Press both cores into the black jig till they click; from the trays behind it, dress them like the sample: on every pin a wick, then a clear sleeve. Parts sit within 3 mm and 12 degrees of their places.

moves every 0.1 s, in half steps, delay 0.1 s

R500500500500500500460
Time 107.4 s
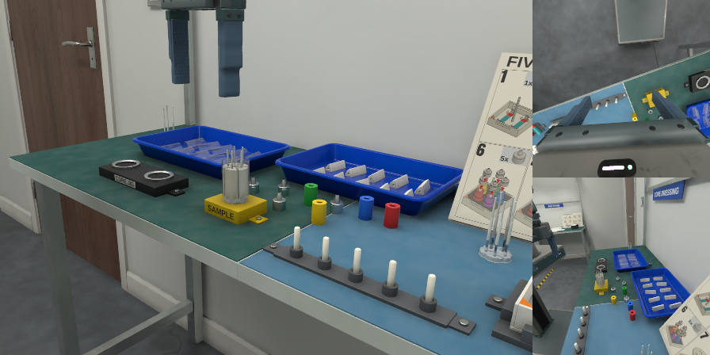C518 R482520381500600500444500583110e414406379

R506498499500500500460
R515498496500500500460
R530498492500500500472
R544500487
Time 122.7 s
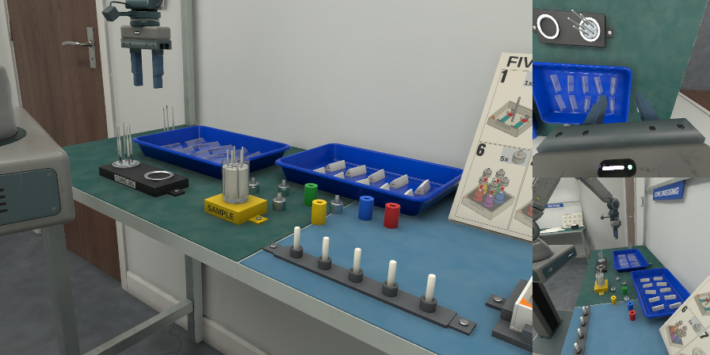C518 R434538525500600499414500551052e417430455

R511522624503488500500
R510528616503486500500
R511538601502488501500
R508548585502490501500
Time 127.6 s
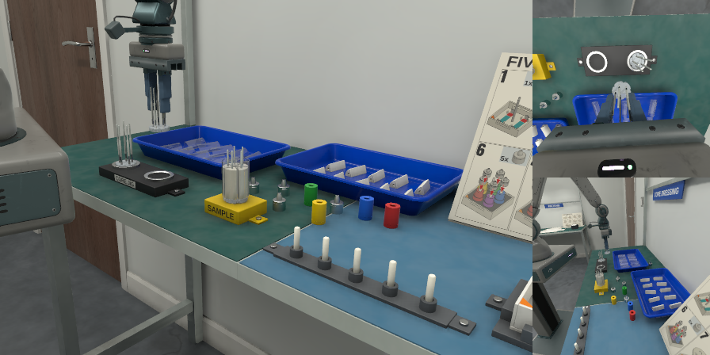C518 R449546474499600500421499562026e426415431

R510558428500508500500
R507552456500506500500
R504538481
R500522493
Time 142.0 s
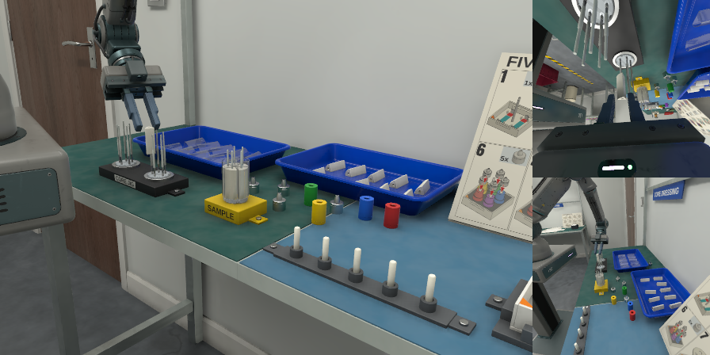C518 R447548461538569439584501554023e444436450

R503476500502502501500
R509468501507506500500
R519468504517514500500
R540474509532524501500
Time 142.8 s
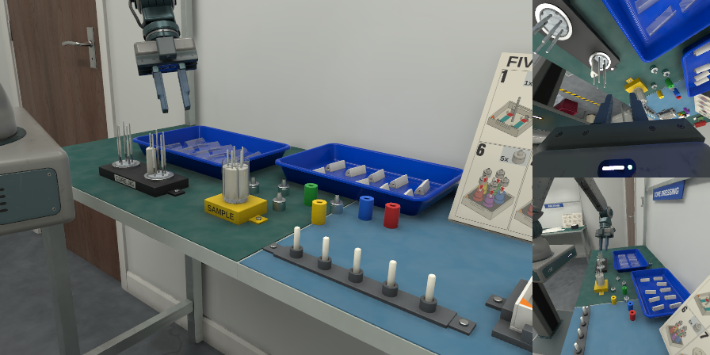C518 R466540465519590462597488519030e449423428

R628504531554556500500
R631506531551554498500
R633512532550552496500
R631516531547550492500
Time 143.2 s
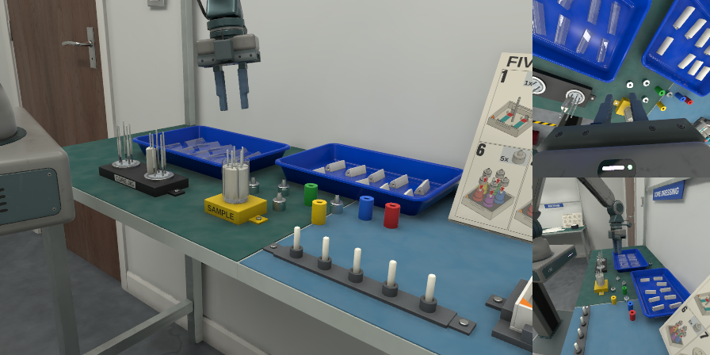C518 R493541471511599492596487476030e458424417

R631520531545546488500
R628526531545544486500e548536481
R628532531547542482500e547540490
R622540529546538477500e535540513
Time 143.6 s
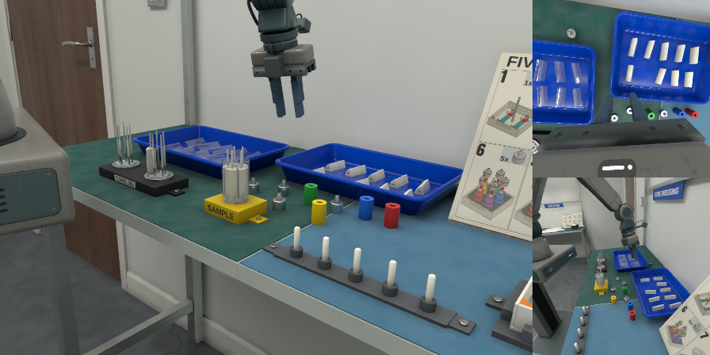C518 R520546476523596518582492443030e468431413

R612544529546532474500e518538547
R594552526542526473500
R581554521536522474500
R559558518529518477500
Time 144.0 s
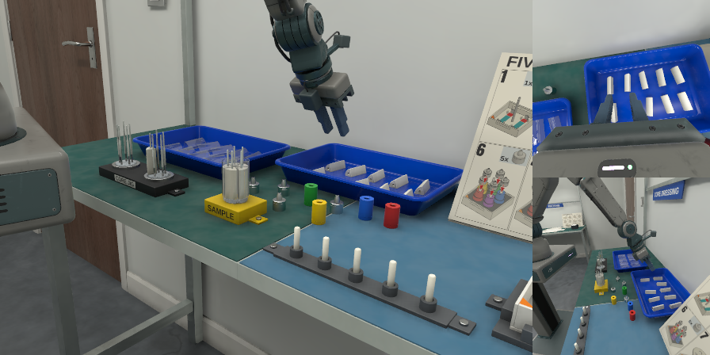C518 R541556480544581538567498426030e471440426

R539556514523514482500
R521548508514508488500
R508536503506502492500
R500520500
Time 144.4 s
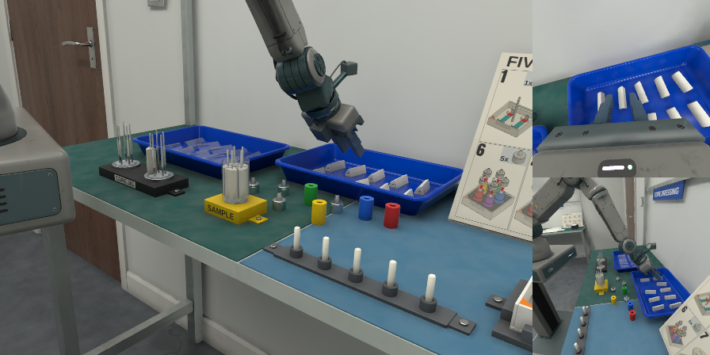C518 R547565482554572543562500422030e470450439

hold
hold
hold
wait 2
R499510502
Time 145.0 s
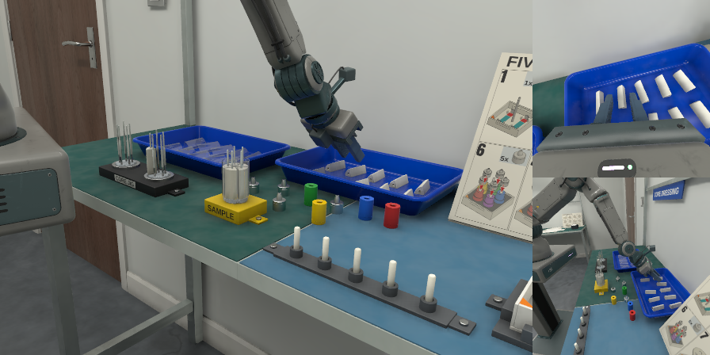C518 R547566482555572543563500422030e469451440

R499522502502498501500
R500532503
R502534501500498500492
R499530502
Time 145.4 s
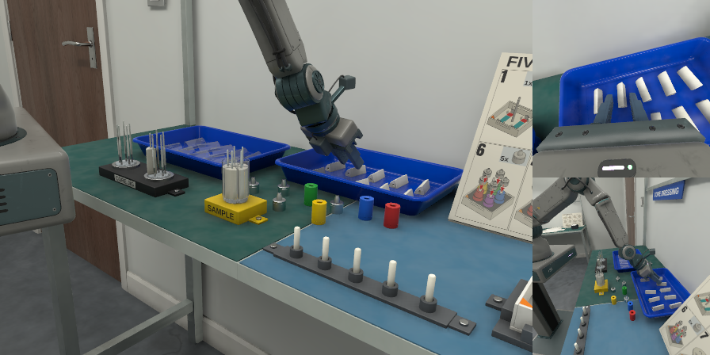C518 R547573483554572544564500423022e471455442

R500522500
R501514498
R501508498
hold
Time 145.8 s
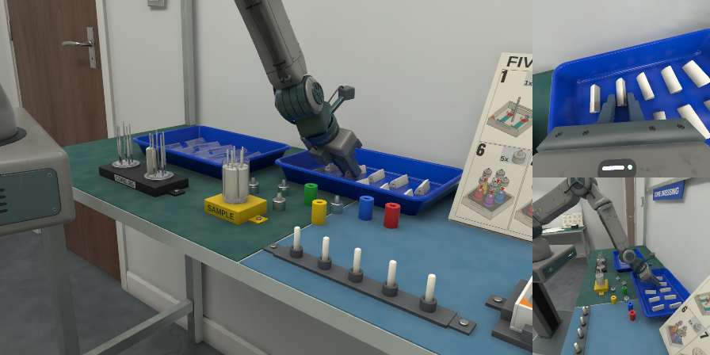C518 R547575483554571545564500423022e472458443

hold
R498500499500500500488
R498498499
hold
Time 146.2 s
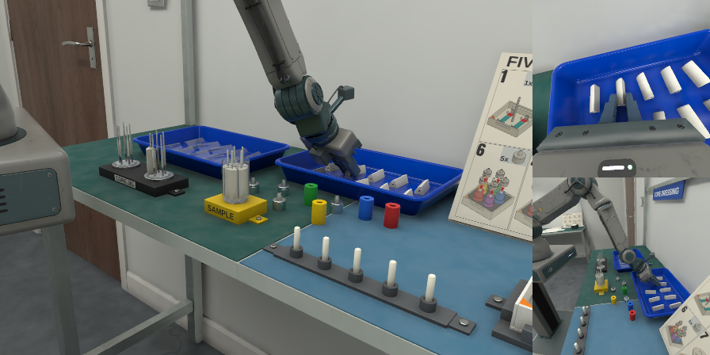C518 R547575482554571545564500423013e472458443

hold
hold
hold
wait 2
R500492500
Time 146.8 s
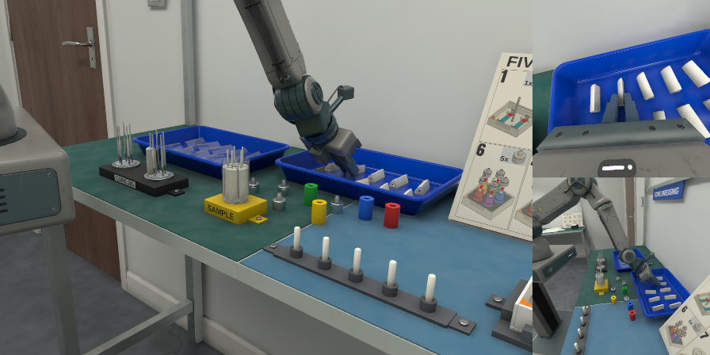C518 R547575482554571545564500423011e472458443

R500482500498498499500
R497466498495490496500
R491452496490478493500
R481438492482460487500
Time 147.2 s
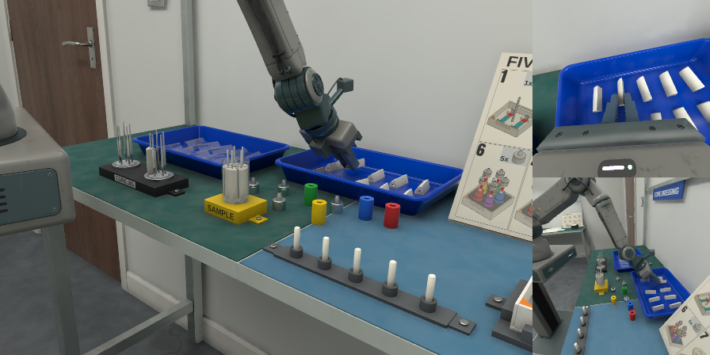C518 R546568482552572546569496428011e470452440

R471432489477444481500
R459432485473426473500
R448438482469416468500
R442446481470410463500
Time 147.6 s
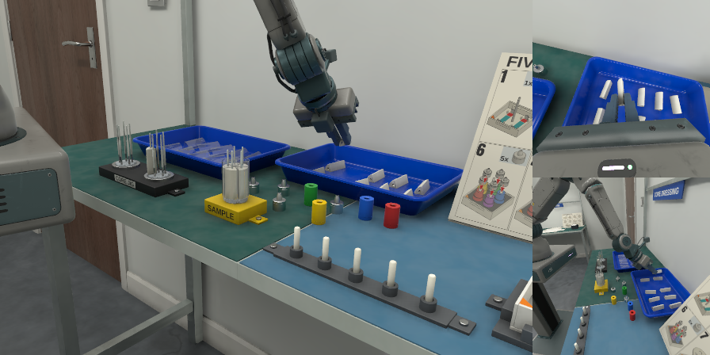C518 R537553479539574555592467479011e467440432

R438454480474406461500
R437462481477404461500e482464470
R436466483479404460500
R435470485485404459500
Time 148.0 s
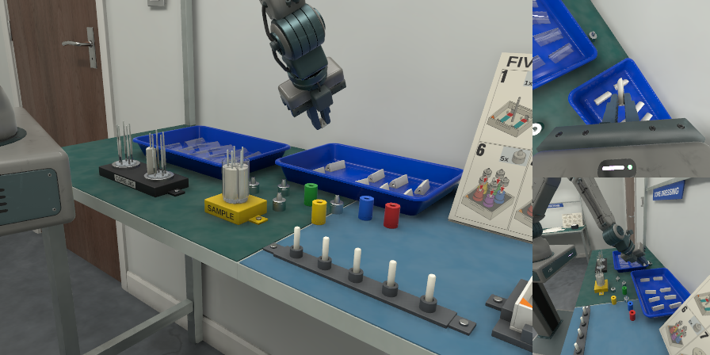C518 R525546476522575562576447537011e462431426

R432472485488402459500
R432476485493402458500
R431478487498402459500
R429480488500404458500
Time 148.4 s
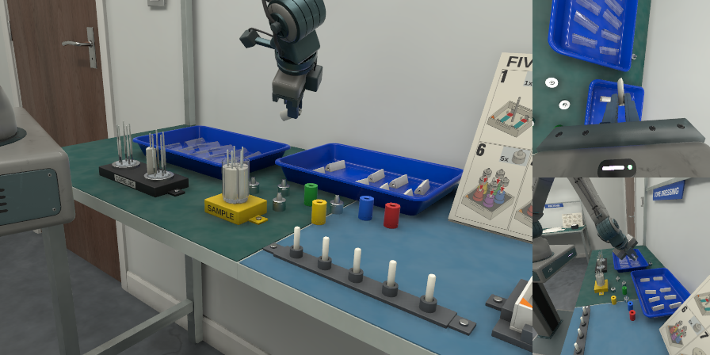C518 R511541472500576565517436575011e459427422

R427480489505404459500
R424482489509402460500
R424484489513402462500e490490493
R424486489517404463500e489490495
